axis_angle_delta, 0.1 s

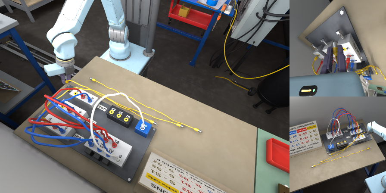R 559 30 108, 28 -4 -96, -89 38 -27, 12. Camera 833 500 665, -54 -17 -82, -43 90 9

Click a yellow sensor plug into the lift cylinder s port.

position: 1.2 0.1 0.8; rotation: 0.83 -0.19 -0.52 9.6; gripper: 0.7
